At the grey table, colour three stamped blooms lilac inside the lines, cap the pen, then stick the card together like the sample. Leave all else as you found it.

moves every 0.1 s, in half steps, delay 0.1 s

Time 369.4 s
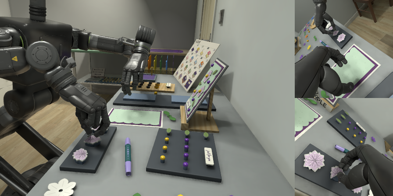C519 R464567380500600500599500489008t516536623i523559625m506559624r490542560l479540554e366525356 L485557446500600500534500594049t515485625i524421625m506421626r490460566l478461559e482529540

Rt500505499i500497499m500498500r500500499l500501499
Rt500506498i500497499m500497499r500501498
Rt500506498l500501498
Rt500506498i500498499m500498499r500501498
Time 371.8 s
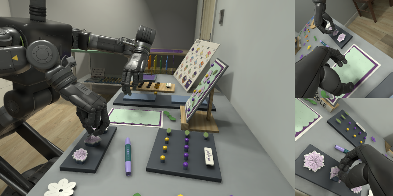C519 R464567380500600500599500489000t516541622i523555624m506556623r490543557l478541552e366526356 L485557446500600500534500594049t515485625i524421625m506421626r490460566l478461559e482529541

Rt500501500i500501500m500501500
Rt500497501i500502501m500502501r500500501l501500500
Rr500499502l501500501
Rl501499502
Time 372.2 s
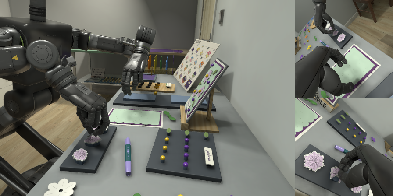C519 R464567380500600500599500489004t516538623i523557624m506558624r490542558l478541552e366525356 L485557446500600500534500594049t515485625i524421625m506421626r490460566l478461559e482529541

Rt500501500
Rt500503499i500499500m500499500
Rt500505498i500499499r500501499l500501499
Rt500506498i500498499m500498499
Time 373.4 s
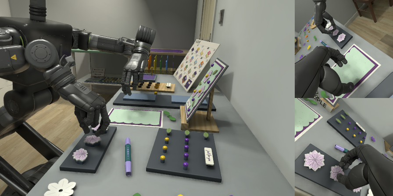C519 R463566380500600500599500489031t515525624i524570626m506571626r490541561l479540555e365525356 L485557446500600500534500594049t515485625i524421625m506421626r490460566l478461559e482529541

hold
Rt500496500r500500502
Rl500500501
hold
hold
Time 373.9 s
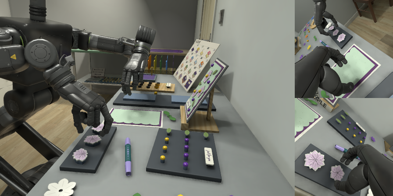C519 R463567380500600500599500489048t515515624i524578626m506578625r490540566l479539559e365525356 L485557446500600500534500594049t515485625i524421625m506421626r490460566l478461559e482529541

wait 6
R499510502500498500500
R499524502
R499530502500498500500
R499524502
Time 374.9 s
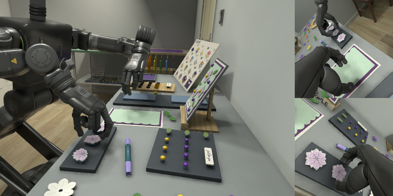C519 R463571380500600500600500490048t515515624i524578626m506578625r490540566l479539559e365526356 L485557446500600500534500594049t515485625i524421625m506421626r490460566l478461559e482529541

R499514502
R499510502
hold
hold
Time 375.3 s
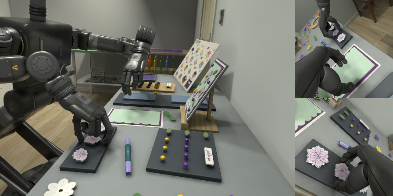C519 R464573380500600500600500490048t515515624i524578626m506578625r490540566l479539559e365526356 L485557446500600500534500594049t515485625i524421625m506421626r490460566l478461559e482529541

hold
Rt500505500i500494500m500495500
hold
Rt500505500m500495500
Rt500502500i500499500m500500499
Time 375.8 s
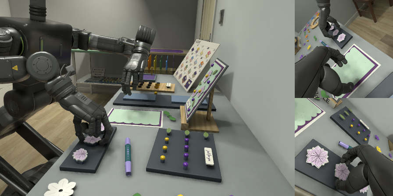C519 R463573380500600500600500490040t515519625i524573626m506574625r490540566l479539559e365526356 L485557446500600500534500594049t515485625i524421625m506421626r490460566l478461559e482529541

Rt501506499i500498499m500499499r500500499l500500499
Rt501511498i499496499m500497499r500500497l501500497
Rt501512498i499495499m500495499
Rt501513498i499493499m500494499r500500497
Rr500500497l501500497
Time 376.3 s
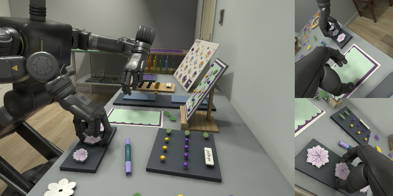C519 R463573380500600500600500490037t515521624i524573625m506573624r490540563l479539557e365526356 L485557446500600500534500594049t515485625i524421625m506421626r490460566l478461559e482529541

R499496502
R498494504t500513498i499493499r500500497
R498492504r500500497l500500498
R499490502
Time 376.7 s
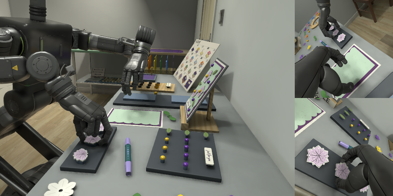C519 R463573380500600500600500490036t515521625i524572626m506573625r491540559l479539553e365526356 L485557446500600500534500594049t515485625i524421625m506421626r490460566l478461559e482529541

R499488502m500494499r499501497l500501498
R499488502
R501490503
R502492501t499506499i500497499m500496499r500501499l500501499
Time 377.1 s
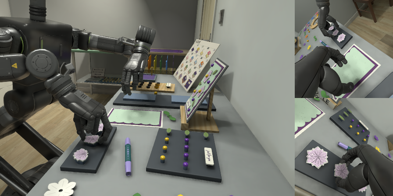C519 R463572380500600500600500490032t515524624i523570625m506572625r490541557l479540552e365526356 L485557446500600500534500594049t515485625i524421625m506421626r490460566l478461559e482529541

Ri500497499
R499496502i500497499r500501499
Rt499505499i500497500m500497499r500501499l500501499
hold
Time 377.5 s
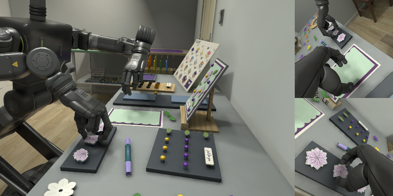C519 R464571380500600500600500490028t515526624i524569625m506570625r490542556l478541551e365526356 L485557446500600500534500594049t515485625i524421625m506421626r490460566l478461559e482529540

R499498502t500507498i500494499m500494498r500501499l500501500
Rt500507499i499493499m500493499
R499498502t500507498m500493498
Ri499494499
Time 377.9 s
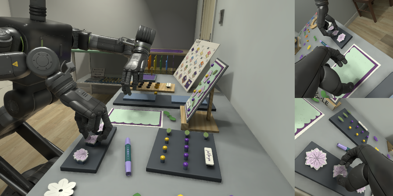C519 R464571380500600500600500490021t515531623i523566625m507566624r490543556l478542551e365526356 L485557446500600500534500594049t515485625i524421625m506421626r490460566l478461559e482529540

Rt500506499i500493499m499494499
Ri500493498
hold
Rt500506499i499493498m500495498
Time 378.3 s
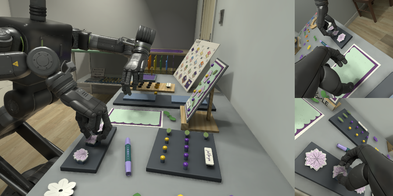C519 R464570380501600500600500490017t515532623i524564625m506564624r490543556l478542551e365526356 L485557446500600500534500594049t515485625i524421625m506421626r490460566l478461559e482529541

Ri499494499
Rt500502499i499496499m500497499
Rt499499500i499497499m500499500r500500502l501499501
Rr500499503l501499503
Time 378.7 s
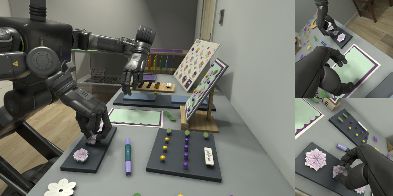C519 R464570380501600500600499490017t515532623i524565625m506564624r490543556l478542551e365526356 L485557446500600500534500594049t515485625i524421625m506421626r490460566l478461559e482529540

Rm500499500r500499504l501498504
Rr500499503
Rt500504499m500497499
Rt500505499i500495499m500496499
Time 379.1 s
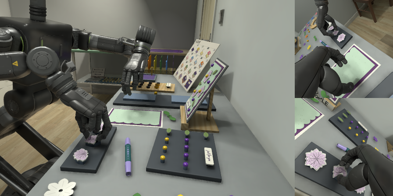C519 R464570380501600500600500490019t515530623i523565625m506565624r490541560l479540555e365526356 L485557446500600500534500594049t515485625i524421625m506421626r490460566l478461559e482529540

Rt500506499i500494499m500495498
Rt500507499
Rt500507498i499493498m500494498l500500499
Rr500500499
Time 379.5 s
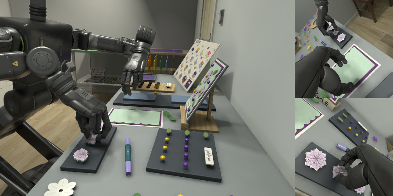C519 R464570380501600500600499490016t515533623i524564625m506563624r490541560l479540555e365526356 L485557446500600500534500594049t515485625i524421625m506421626r490460566l478461559e482529540

Rt500504499m500496499
Rt499499500i499496499m499500500
R495500502r500500501l500500501
R496496503
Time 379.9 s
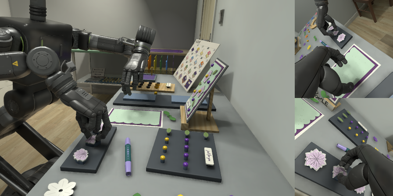C519 R464570380500600500600500490018t514531623i523564625m506564624r490541560l478540554e365526356 L485557446500600500534500594049t515485625i524421625m506421626r490460566l478461559e482529540

R497494501
R497490501
R497488501t500503500i500497500m501497499r500500501l501500501
R497486501
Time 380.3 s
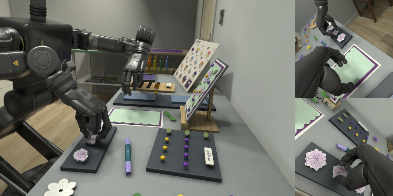C519 R464570380500600501600500490019t515530624i523564625m506564624r490541561l478540555e365526356 L486557446500600500534500594049t515485625i524421625m506421626r490460566l478461559e482529541

hold
Rt499503499
Rt499505499i499495499m499495499
hold
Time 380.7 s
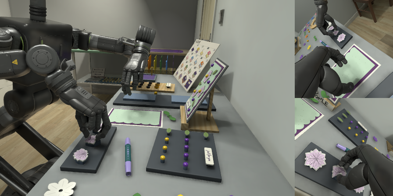C519 R464569380500600500600500490018t515531624i524563625m506563625r490541562l479540556e365526356 L485557446500600500534500594049t515485625i524421625m506421626r490460566l478461559e482529541

hold
R499490502t499505499i500496500m500496499
R499490502t500505499
R499488502i500496499
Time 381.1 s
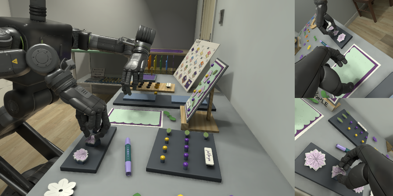C519 R464569380500600500600500490013t515532624i524561626m506560624r490541562l479540556e365526356 L485557446500600500534500594049t515485625i524421625m506421626r490460566l478461559e482529541

Rt499507498i500495498m500497499
Rt500508498i499494498
Rt500509498m500496499
Rr500500499l500500499
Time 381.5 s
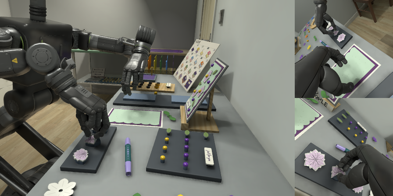C519 R464568380500600500600500490009t515534624i524558625m506558624r490541562l479540556e365526356 L485557446500600500534500594049t515485625i524421625m506421626r490460566l478461559e482529541

Rt500508498i499495499m500496499
Rt501505498i500497499m500499500
Ri500498499
R496500503t501501499i500503500m500501500r500500502l500500502
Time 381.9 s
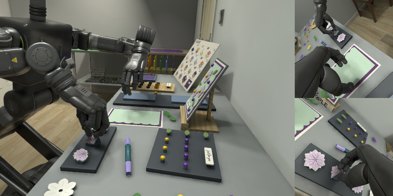C519 R464568380500600500600500490006t515536624i523555624m506559625r490541561l479540555e365526356 L485557446500600500534500594049t515485625i524421625m506421626r490460566l478461559e482529541

R496502503t501495500i500508501m500505500r500498503l500499504
R496504503t500493500i500508501m500505500r500498504
Rt500493501i500507501m500504500
R498504504t500496501i500505501m500502500l500500501
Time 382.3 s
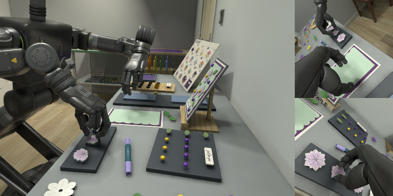C519 R464569380500600500600500490022t515528624i524565625m506566626r491539565l479539559e365526356 L485557446500600500534500594049t515485625i524421625m506421626r490460566l478461559e482529541

R498504504r500501501
R499506502
R499506502m500498500
R499508502t501503499i500499499m500497499
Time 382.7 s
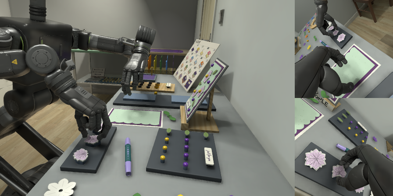C519 R464570380500600500600500490028t515525625i524568626m506568626r491540565l478539559e365526356 L485557446500600500534500594049t515485625i524421625m506421626r490460566l478461559e482529540

Rt501504499i500498499m500496499
R499506502t501505499m500497499
R498506504t501510498i500495499m500495498
Rt501517496i499492498m500492497r499500498l501501498
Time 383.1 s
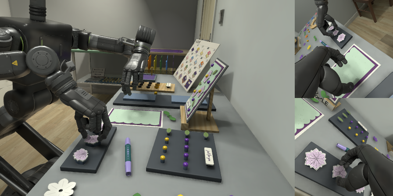C519 R464570380500600500600500490027t515525625i524566625m506568626r491540566l478539559e365526356 L485557446500600500534500594049t515485625i524421625m506421626r490460566l478461559e482529540

Rt502524493i498489497m500488495r500500497
Rt502520494i498488497m500486495l501501497
Rt502510497m500490496r500500497
R494500503t501507498i499494499m500492497r500500497l500500498
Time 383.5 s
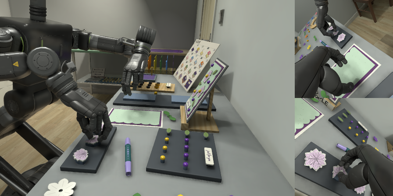C519 R465571380501600500600499490013t515537622i524563625m506566625r491540562l479540556e365526356 L486557446500600500534500594049t515485625i524421625m506421626r490460566l478461559e482529541

R494498503t501503499i499496499m500494498l500500498
R494494503t501504499r500500497l500500498
Rt501507498i499494498m500492497l500501498
R494496503t501511496i498492498m500491496r500501497l500501498
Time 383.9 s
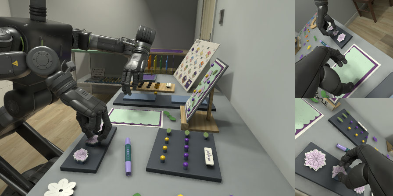C519 R464570380501600500600499490014t515536623i524564625m506566626r491540559l479540554e365526356 L486557446500600500534500594049t515485625i524421625m506421626r490460566l478461559e482529541

R491498504t502516494i498489497m500488495l500501498
R489498503t502517493l500501498
Ri498489496m499488495r499501499
R492498503
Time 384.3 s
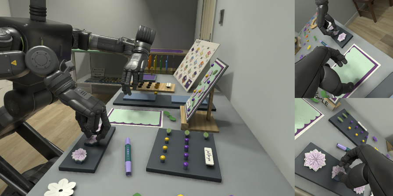C519 R463570380501600500600499490011t515538622i524563625m506565625r490541557l478542552e364526356 L485557446500600500534500594049t515485625i524421625m506421626r490460566l478461559e482529541

R492498503r499501499
Rm500489495r500501499
hold
Rr500501499
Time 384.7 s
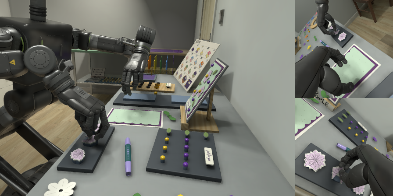C519 R463569380501600500600499490000t516549618i523558623m505561624r490542556l478542551e364525356 L485557446500600500534500594049t515485625i524421625m506421626r490460566l478461559e482529541

Rt501503499
R495504502
Ri499496499
hold
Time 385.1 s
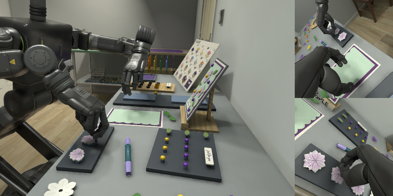C519 R463569380501600500600499490000t516549618i523557623m506560623r490543556l478542551e364525356 L485557446500600500534500594049t515485625i524421625m506421626r490460566l478461559e482529540

hold
hold
Rt500498501i500499500m500497499r500501498l500501498
Rt500490504i500503501m500501500
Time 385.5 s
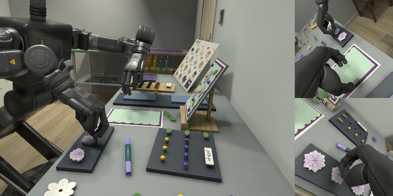C519 R463569380501600500600499490000t516549618i523557623m506560623r490543555l478542551e364525356 L485557446500600500534500594049t515485625i524421625m506421626r490460566l478461559e482529540

Rt499484505i501506501m501504501
Rt500489503i500503501m501501500r500500502l501499502
Rt501504498i499497499m500495498r500499504l501498503
Rt502517493i498491497m499489496r500499503
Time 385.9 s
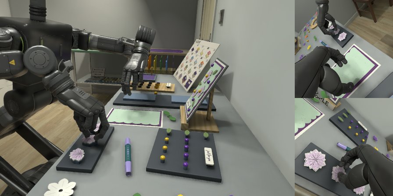C519 R463570380500600500600500490011t516537622i524562624m506564625r490543556l478542551e364526356 L485557446500600500534500594049t515485625i524421625m506421626r490460566l478461559e482529540

Rr500500501l500500501
Rr500501499l500501499
Rt500503499i500495499m500494497r499501498
Rt500494503i500500501m501498499r499501498l500501498
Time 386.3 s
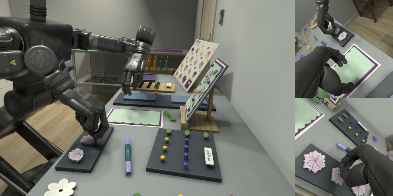C519 R463570380501600500600499491000t517549618i523558623m505560623r490543557l478542551e364526356 L486557446500600500534500594049t515485625i524421625m506421626r490460566l478461559e482529541

R495500502t499486505i501504501m501502500r500501498
Rt499484505i500506501m501503501r500500499
Rt500496501i500501500m500498499r500499502l501499502
Rt501512496i499494499m500492497
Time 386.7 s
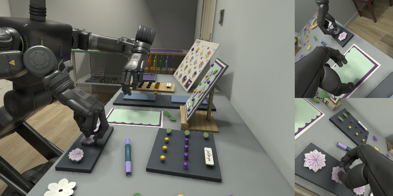C519 R462570380500600500600500490012t516536622i523562624m506564625r490543555l478542550e363525356 L485557446500600500534500594049t515485625i524421625m506421626r490460566l478461559e482529540

Rt502517494i499491498m500489496
Rt501513495i499491498
Rt500505498i499494498r500500499
Rt500498501i499498499m500496498r500501498l500501498
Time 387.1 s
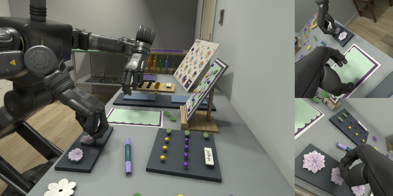C519 R463570380500600500600500490000t516549618i523557623m506560624r490542557l478542552e364526356 L486557446500600500534500594049t515485625i524421625m506421626r490460566l478461559e482529541

Rt499490504i500502501m499500500
Rt499486505i500504502m500502501
Rt499491503i500502501m500501500r500499501l501499501
Rt501502499i500498499m500496498r500499503l501498503
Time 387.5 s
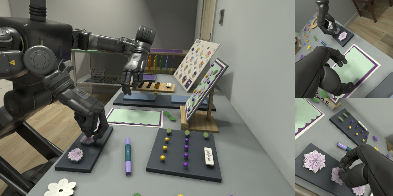C519 R462570380500600500600500490009t515537623i523560625m506563625r490543556l478542551e364525356 L485557446500600500534500594049t515485625i524421625m506421626r490460566l478461559e482529541

Rt501510497i499494498m500492497
Rt501510497
Rt501507498i499494499m500492498
Rt500504499i499495499m500492498
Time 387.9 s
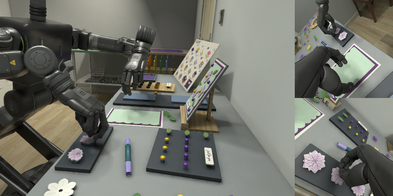C519 R463570380500600500600500490000t516547620i523558624m506560624r490542559l479540553e364526356 L486557446500600500534500594049t515485625i524421625m506421626r490460566l478461559e482529541

Rt500504498i499494498m500492497
Rt500505498r500500499l500501499
Rt501503499i499496499m499494497r500501498l500501498
Rt500494502i500500501m500498499
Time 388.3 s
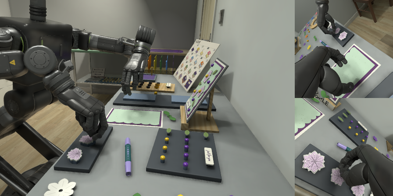C519 R463570380500600500600500490000t516548620i523556624m506559625r490542558l478541552e364525356 L485557446500600500534500594049t515485625i524421625m506421626r490460566l478461559e482529541

Rt500489504i500503501m500501500r500501498l500501498
Rr500499500l501500500
Rt500499501i500498500m500496499r500499502l501499502
Rt500504499i500496499r500499503l501498503
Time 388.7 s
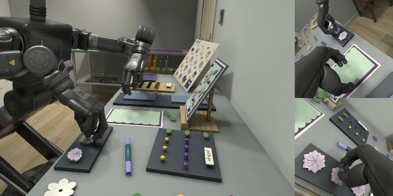C519 R462570380500600500600500490006t516538623i523559625m506561625r490542557l479541552e364525356 L485557446500600500534500594049t515485625i524421625m506421626r490460566l478461559e482529540

Rt500506498m500494498r500499503l500499503
Rt500505498m500494497
Rt500504499i499496499
Rt500504499i499496499m499494498
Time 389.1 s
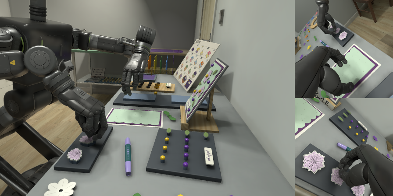C519 R463570380500600500600500490000t516545621i524556624m507560625r490541560l478540555e364526356 L486557446500600500534500594049t515485625i524421625m506421626r490460566l478461559e482529541

Rt501504498i499496498m499493497r500500499l501500499
Rt501504498i499495498
Rt501505498m500492497r500501499
Rt501503499m500493497r500501498l500501499
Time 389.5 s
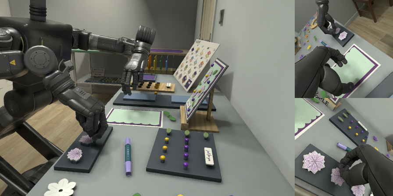C519 R463570380500600500600500490000t516547620i523556624m506559625r490542559l479540554e364526356 L486557446500600500534500594049t515485625i524421625m506421626r490460566l478461559e482529541

Rt500495502i500499500m500497499r500501497l500501498
Rt499491503i500501500m500499499r499501498
Rr499500500l501500500
Rt500501500i499498499m500496498r500499502l500499502
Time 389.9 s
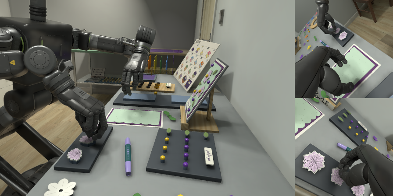C519 R463570380500600500600500490003t515541623i524557624m506560625r490542557l479541552e364525356 L485557446500600500534500594049t515485625i524421625m506421626r490460566l478461559e482529541

Rt502513495i498493498m500491496
Rt503519492i498490497m499488495r500501500l500501500
Rr500501498l500501498
Rt501506497i499494497m500492496
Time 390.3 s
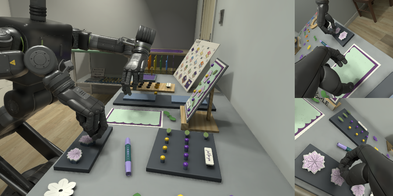C519 R463570380500600500600500490000t515549620i523555624m505558625r490542558l478541553e364526356 L486557446500600500534500594049t515485625i524421625m506421626r490460566l478461559e482529541

Rt501498501i500497499m501495498r500501498l500501498
Rt500495502i500499500m500496499
R496496503t500492503i500501501m500499500r500499502l501499501
R496492503t500488503i500505501m500502500r500497507l501499503
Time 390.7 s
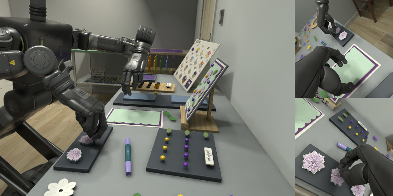C519 R463570380500600500600500490000t515545621i524556625m506559625r490543557l478542551e364525356 L485557446500600500534500594049t515485625i524421625m506421626r490460566l478461559e482529541

R496488503t500484503i500509501m500506500r500498505l501497507
R498486504t500491502i500506501m500503500r500499507
R501484503t500490501i500510500m500508500
R501482503t500497500i500502500m500506500r500499503l500500502
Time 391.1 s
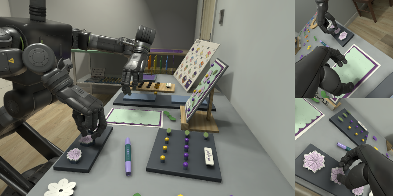C519 R462568380500600500600500490017t515531624i524564626m506563625r490540565l479539558e364525356 L485557446500600500534500594049t515485625i524421625m506421626r490460566l478461559e482529540

R496484503t500492500i500507500m500508500l500500502
R494484503t500498500i500501500m500501500r500500501
R492482503t500493500i500506500m500506500
R492484503t500497500i500502500m500502500
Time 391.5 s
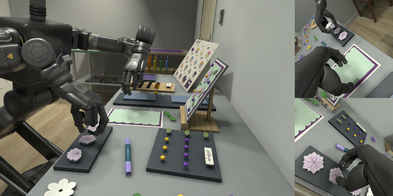C519 R461565380500600500600500490028t515525624i524569625m506569625r490540566l479539560e363524356 L485557446500600500534500594049t515485625i524421625m506421626r490460566l478461559e482529541

R492486503t500492500i500507500m500507500
R492490503t500497500i500502500m500502500
Rt500493500i500507500m500507500
R496496503
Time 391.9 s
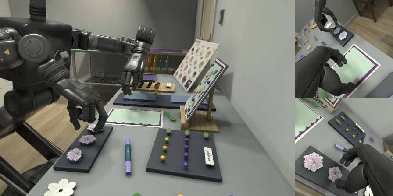C519 R460564380500600500600500490043t515518624i524576626m506576625r490540566l479539560e362524356 L485557446500600500534500594049t515485625i524421625m506421626r490460566l478461559e482529541

Rm500504500
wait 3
Rt500498500i500502500m500498499
Rt500491501i498510501m499485493
Rt500482501i495517501m499474477
